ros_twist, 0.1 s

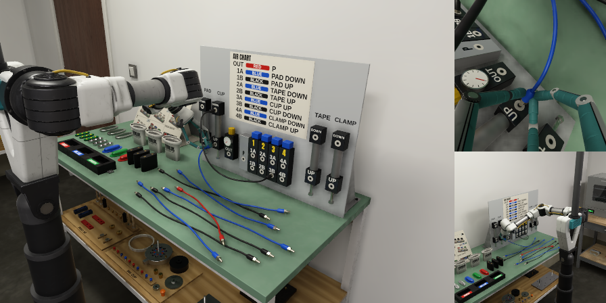R 704 60 128, 48 -36 -80, -3 91 -42, 9, tips 0 -13 199, 6 9 198, -3 8 197. Base. Camera -223 -933 668, 67 63 -38, 69 -72 1

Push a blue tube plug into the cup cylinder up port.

twist: {linear: {x: 0.035, y: 0.000, z: 0.000}, angular: {x: 0.00, y: 0.00, z: 0.00}}
gripper: {position: 0.006}
thumb: {thumb_x: 0.000, thumb_y: 0.000, thumb_z: 0.000}
index: {index_x: 0.000, index_y: 0.000, index_z: 0.000}
middle: {middle_x: 0.000, middle_y: 0.000, middle_z: 0.000}
cmd_vel: {linear: {x: 0.000, y: 0.000}, angular: {z: 0.00}}
